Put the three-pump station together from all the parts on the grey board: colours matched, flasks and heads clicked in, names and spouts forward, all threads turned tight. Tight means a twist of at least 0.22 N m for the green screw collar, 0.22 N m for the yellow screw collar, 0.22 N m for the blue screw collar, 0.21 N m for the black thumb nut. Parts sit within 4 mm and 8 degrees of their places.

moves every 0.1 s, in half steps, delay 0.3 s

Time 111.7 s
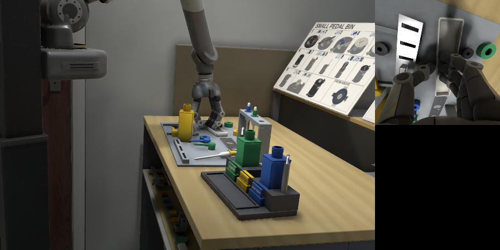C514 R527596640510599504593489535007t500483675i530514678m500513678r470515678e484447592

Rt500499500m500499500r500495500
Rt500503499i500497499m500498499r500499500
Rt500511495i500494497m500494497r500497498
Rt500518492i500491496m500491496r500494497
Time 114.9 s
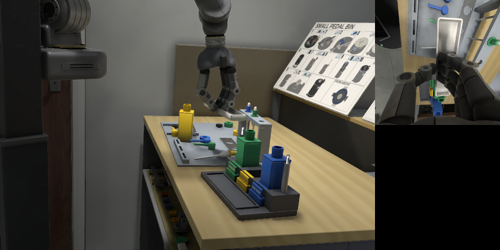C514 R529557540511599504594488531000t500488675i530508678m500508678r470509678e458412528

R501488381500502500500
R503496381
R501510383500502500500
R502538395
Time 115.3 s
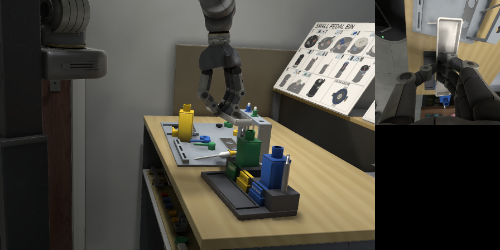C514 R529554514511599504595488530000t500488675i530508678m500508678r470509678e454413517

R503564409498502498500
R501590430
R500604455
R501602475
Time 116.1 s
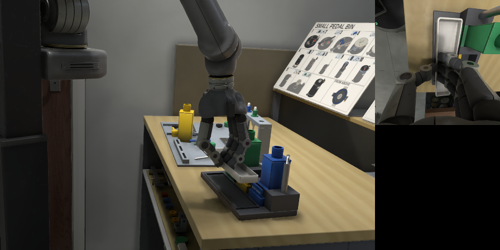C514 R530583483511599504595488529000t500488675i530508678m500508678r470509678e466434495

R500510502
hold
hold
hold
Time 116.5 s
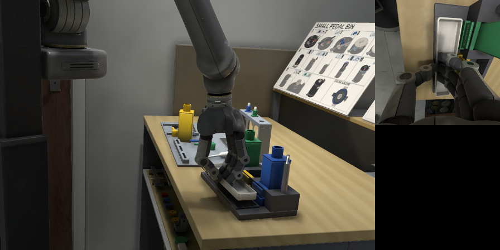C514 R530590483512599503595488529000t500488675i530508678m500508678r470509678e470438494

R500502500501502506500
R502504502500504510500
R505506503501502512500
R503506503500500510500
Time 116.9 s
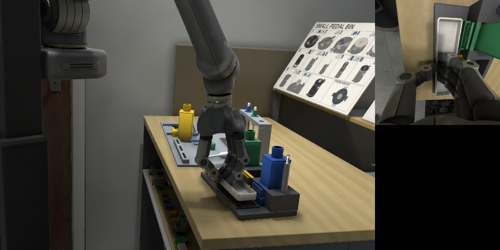C514 R529590483510599503595489528000t500488675i530508678m500508678r470509678e470438494

R500506500499500506500e508510500
R502506500
R504504499
R503502497
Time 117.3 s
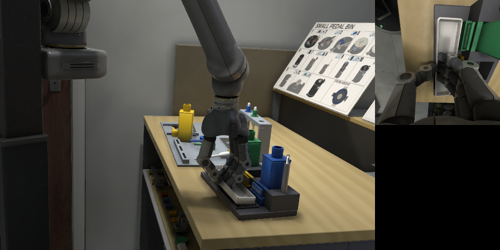C514 R530591484503600503596496528000t500488675i530508678m500508678r470509678e474441496

R502502498501500494500
R498504498501500487500
R494506499501502487500
R494506501500500490500
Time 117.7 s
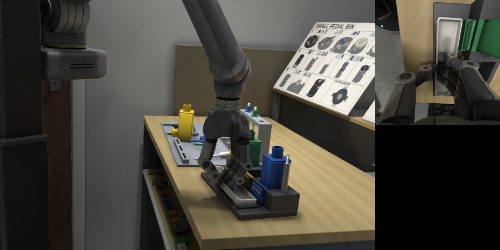C514 R531592483504600503596495528000t500488675i530508678m500508678r470509678e473441495

R497504503500500492500
hold
hold
hold
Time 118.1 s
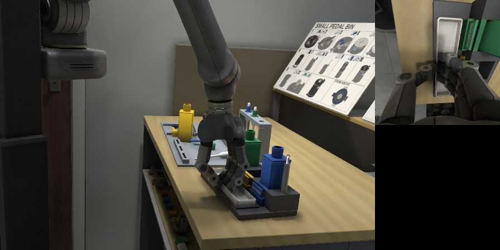C514 R530593483512599504595487527000t500488675i530508678m500508678r470509678e471441492

Rt500513494i500493497m500492496r500494497
R498500500500498500500t500504498i500498499m500497499r500498499
Rt500499500i500501500m500501500r500501500
Rt500498500i500502500m500502500r500502500
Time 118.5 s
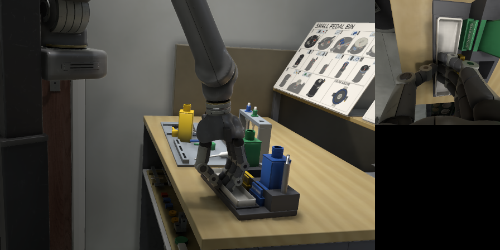C514 R530593483513599504595487527000t500488675i530508678m500508678r470509678e470441492

R500500500500502500500t500497500i500503500m500503500r500503500
Rt500496500i500504500m500504500r500504500
Rt500494500i500508500m500507500r500505500
Rt500497500i500506500
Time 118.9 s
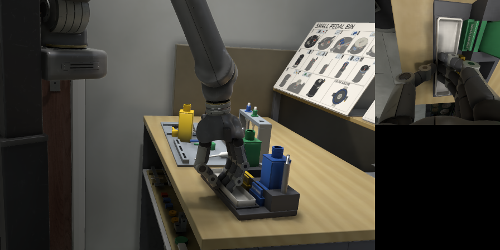C514 R530593483513599504595487527002t500485676i530510678m500511678r470512678e470441492

Rr500503500
R500498500
R500488500
R500476500
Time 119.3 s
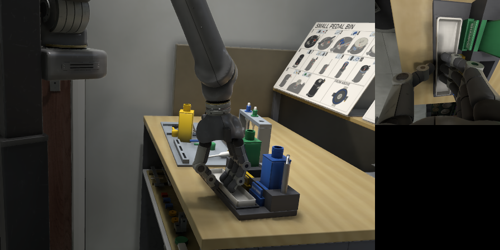C514 R530593483513599504595487527013t500481676i530517678m500517678r470516678e470441492

R500464500
R500460500
R500466500
R500478500
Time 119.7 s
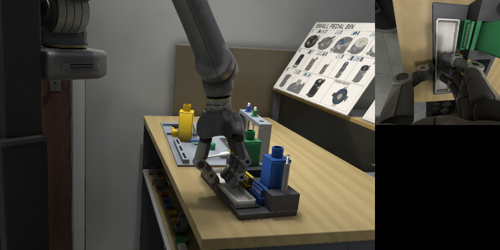C514 R530589483513599504595487527013t500481676i530517678m500518678r470517678e468437493

R500490500
hold
hold
Rt500499501i500501500r500501501
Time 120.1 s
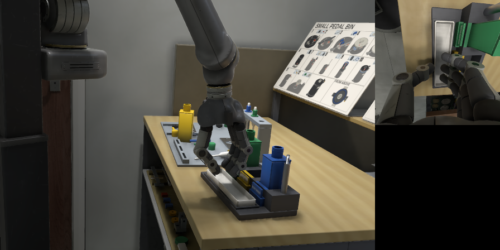C514 R530583483513599504595487527013t500481676i530517678m500518678r470517678e466434494

Rt500489504i500516504m500510503r500515504
Rt500466508i500553505m500534507r500548506
Rt500447505i500583492m500557503r500580494
Rt500442497i500583477m500559496r500577483
Rt500458494i500553476m500540493r500551480
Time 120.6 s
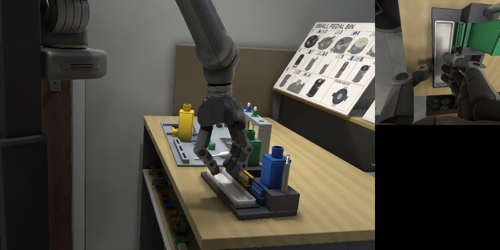C514 R530583483513599504595487527038t500469680i530538684m500530683r470536683e466434494

Rt500474493i500524484
Rt500486495i500511491r500516489
Rt500494497r500512491
R500496500t500501498m500497499
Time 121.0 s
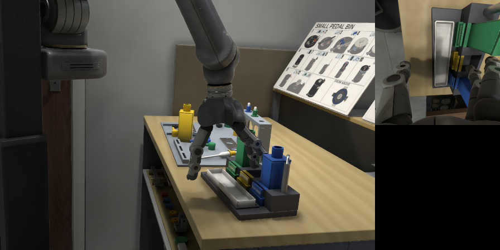C514 R530583483513599504595487527151t500414679i530619662m500588679r470613666e466434494

R498478500t500511499m500489499
R498456502t500511499m500489499
R499426513500496500500t500510500m500489500
R496404528500492500500t500508500m500488500
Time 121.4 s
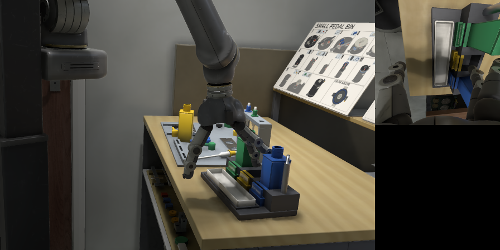C514 R530582483513599504595487527147t500413676i530625657m500584679r470623658e465433495

R492404555498486500500t500507500m500488500
R488420585497480503500t500506500m500488500
R487446607497476503500t500506499m500488500
R487472619497472503500t500507499m500488500
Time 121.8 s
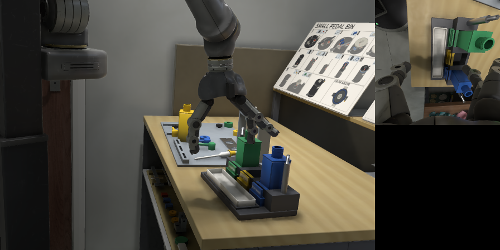C514 R529563490513599504593486533120t500425676i530625657m500569678r470623659e456421503

R484490624497470503500t500508500m500488500e498480546
R484498624497470503500t500509500m500488500e503486542
R484502622498470502500t500510500m500488500
R484502624498470502500t500510500m500488500
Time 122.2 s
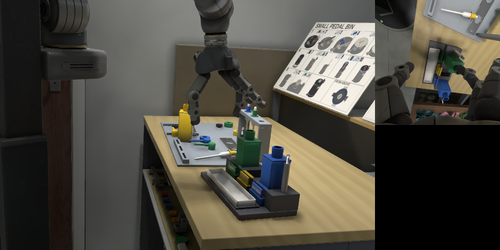C514 R525555515511599502585489552098t500432676i530625657m500554678r470623659e452413516

R482502625497470505500t500510500m500488500
R482502625497470505500t500510500m500488500
R484500624498470502500t500509500m500495500
R484500624498470502500t500511500m500495500
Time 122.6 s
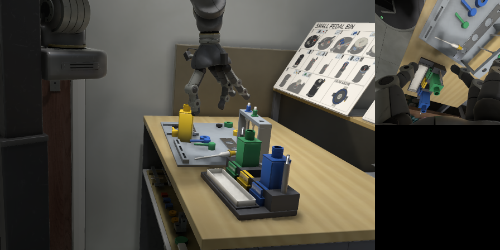C514 R522556542508600502571493570073t500443676i530625657m500540678r470623659e454411527

R484502624498470502500t500512500m500496500
R484502624498470502500t500512500
R484502622498470502500t500512500e531514538
R484500622498470502500t500502499i500499500m500495499
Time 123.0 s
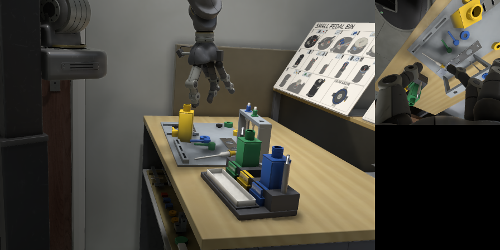C514 R518556570506600501553496585053t500455676i530625657m500532678r470623659e459411538

R484500622500470502500t500507498i500497503m500486496r500499501
R485502626501470504500t500502500i500501499m500499500r500502498
R484508624499470504500t500509499i500497502m500493498r500499500
R484516622498470502500t500502501i500501499m500508502r500503497
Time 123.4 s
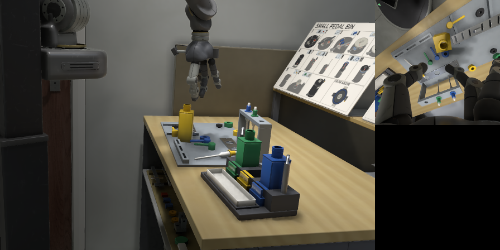C514 R514556597504600501532498595038t500464675i530623658m500525677r470622659e465414547

R484536614500472502500i500504496r500505496
R487558601500476502500i500505496r500503497
R491576572500482502500i500504496r500503497
R495582542502488500500i500503497e542558542
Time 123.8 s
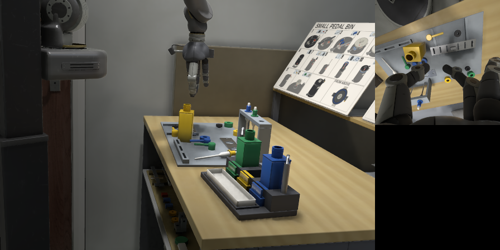C514 R510560623501600500510500599035t500468676i530621660m500527677r470622660e475423561

R498566517i500501499
R499546504
R502526498
R502512498
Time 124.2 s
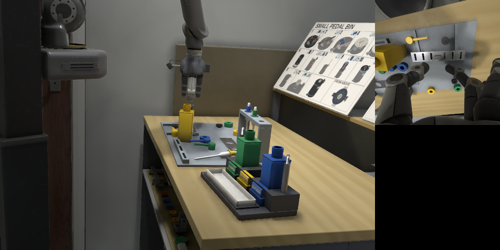C514 R509577635500600499501501600039t500468676i530625657m500530678r470624657e484435572

hold
hold
R500514498
R502530498
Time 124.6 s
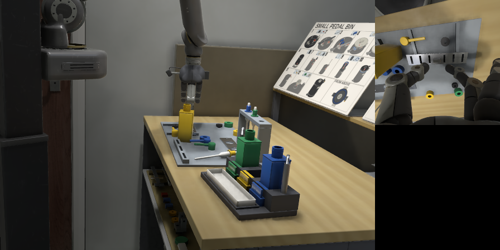C514 R509580635500600500501500600039t500467676i530625657m500530678r470624657e485437573

R502540500
R502542500
R500534500
R500522500
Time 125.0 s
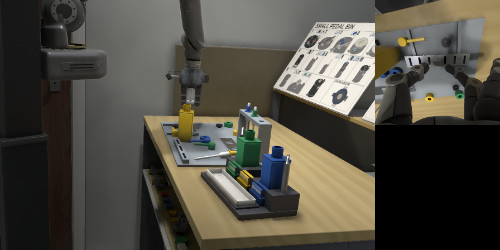C514 R509584634500600500501500600039t500467676i530625657m500530678r470624657e486439574

R500512498
R500506500
hold
hold
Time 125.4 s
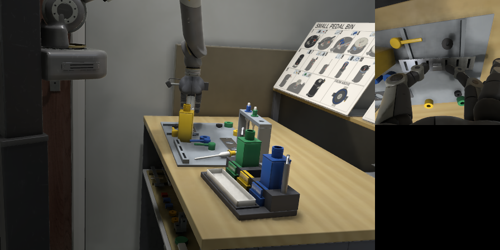C514 R509591634500600500501500600039t500468676i530625657m500530678r470624657e489444577

Rt500505500m500495500
hold
Rt500506500m500495500
Rt500506500m500495500
Rt500506500m500495500
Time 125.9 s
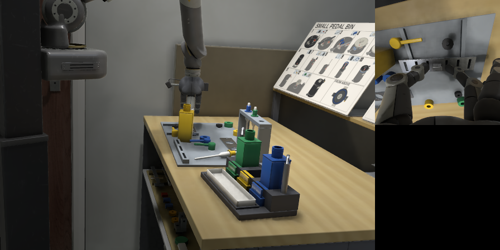C514 R509591634500600500501500600033t500470676i530625657m500526678r470624657e489444578

Rt500506500m500495500
Rt500506500m500495500
Rt500502500m500500499
Rt500505498i500498502m500493498r500498502
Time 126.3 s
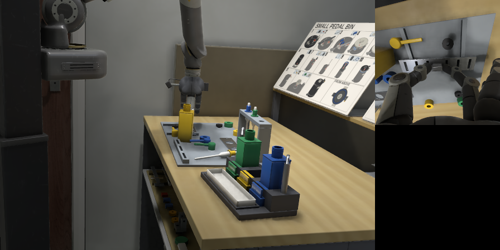C514 R509591634500600500501500600023t500475676i530625657m500521678r470624657e489444578

Rt500510496i500494505m500485494r500493506
Rt500513495i500493506m500479492
Ri500492506r500492506
Rt500513495i500492506m500480492r500492506
Ri500492506r500492506
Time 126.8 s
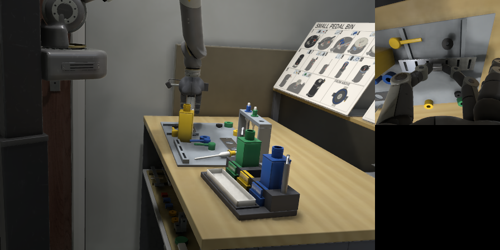C514 R509592635500600500501500600019t500477676i530621660m500520678r470620661e489444578

Ri500492505r500492505
Ri500492505r500492505
Ri500492505r500492505
R500488500i500492505r500492505
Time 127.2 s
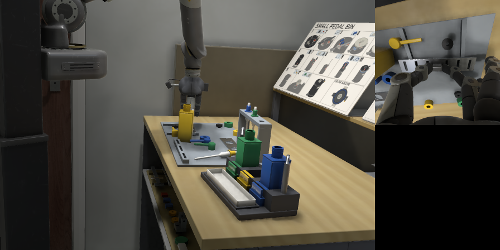C514 R509592635500600500501500600018t500478676i530611668m500519677r470611668e489444578

R500468500
R500440498
R499410494500502500500
R502388491500506500500e465436452
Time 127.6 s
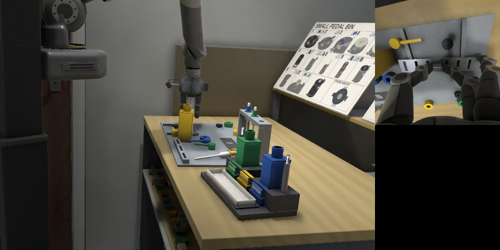C514 R509590635500600500501500600018t500478676i530601674m500519677r470601674e488442576

R502380483500510502500
R506382472498514502500
R507384459498522502500
R510396441500534502500
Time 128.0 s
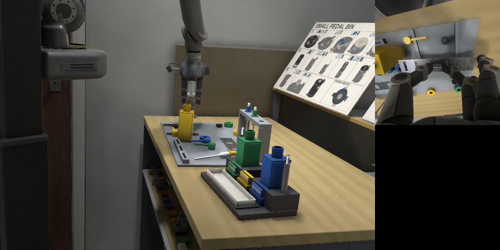C514 R509569633501600501504499600018t500478676i530600675m500519677r470599675e480428567

R513418417500546502500
R516448396498558502500
R522482385498566502500
R523504380498568502500
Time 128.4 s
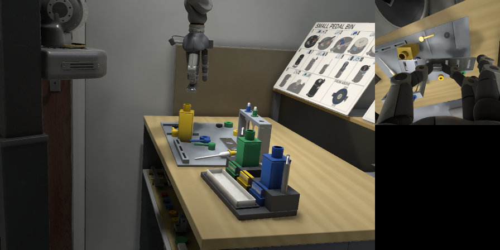C514 R511546622501600501524499597018t500478676i530600675m500519677r470599675e465415555

R522514376498568500500
R520516377498568500500
R519516379500568500500e489496468
R522516378500568500500e493500467
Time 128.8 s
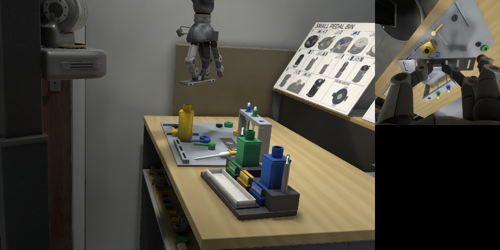C514 R516542597500600501567500574018t500478676i530600675m500519677r470599675e456409548

R522516376498566500500e498502472
R521516381498566500500
R519516381498568500500
R521516379500568500500
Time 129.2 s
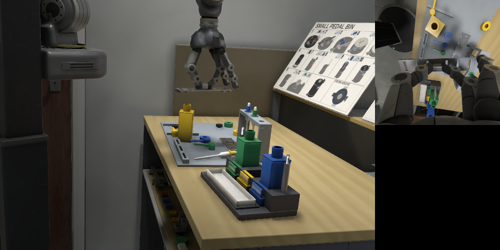C514 R520546570500600501595500530018t500478676i530599675m500519677r470599675e455409541

R521514379500566500500
R521514379498566500500
R521516381498566500500
R521516381498566498500
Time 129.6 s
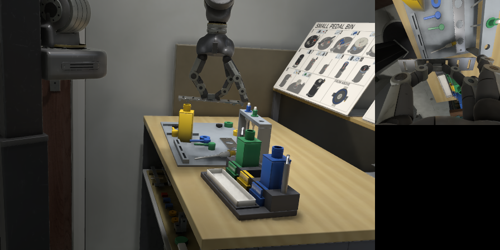C514 R525550543500600501598500478018t500478676i530599675m500519677r470599675e457410535

R521516379498568498500e522522462
R521522381498566498500
R520534385500564500500
R518554396500558500500
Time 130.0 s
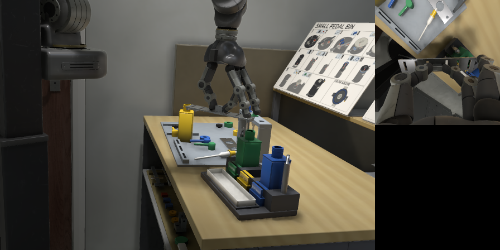C514 R530553517500600500574501433018t500478676i530599675m500519677r470599675e462415527

R515576411498550498500
R510588434498536498500
R508592461498522498500
R504580481498510498500
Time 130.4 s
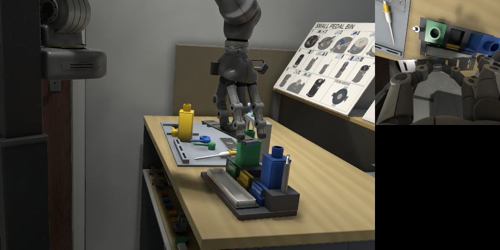C514 R534563492499600501535501407018t500478676i530599675m500519677r470599675e472425518

R501558496
R500534502500500498500
R498516502
hold
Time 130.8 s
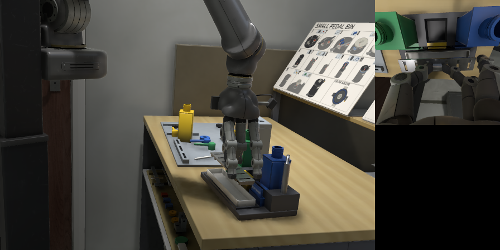C514 R535582484499600500520501402018t500478676i530599675m500519677r470599675e481436512

R500500502
hold
hold
hold
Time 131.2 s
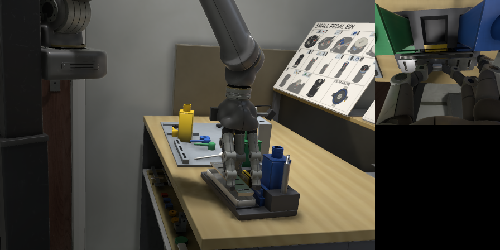C514 R535585484500600500520500402018t500478676i530599675m500519677r470599675e482437512

R498502502498498500500e500500500
R499504504496496501500e503502503
R498512502
R500520502
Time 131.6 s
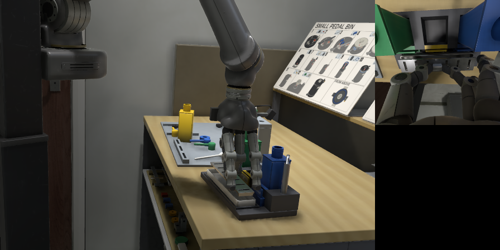C514 R535585485500600500521500402018t500478676i530599675m500519677r470599675e482437512

R500522500
R500518500
R500510500
R500506500
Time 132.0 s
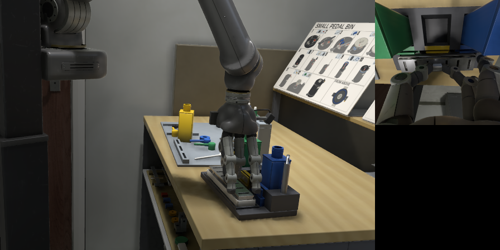C514 R535589485499600499522499402018t500478676i530599675m500519677r470599675e483440512

hold
hold
hold
Rt500507498m500490497
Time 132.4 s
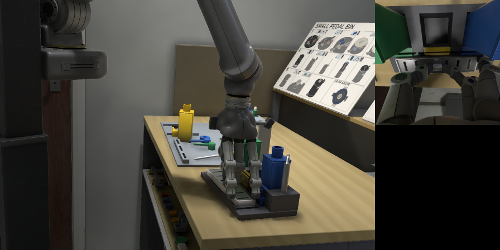C514 R535591485499600499522499402018t500478676i530599675m500519677r470599675e484441511

Rt500501500m500499500
Rt500498500m500501500
Rt500497500m500502500
Rt500496499m500503499
Rt500494500i500507496m500506500r500507496
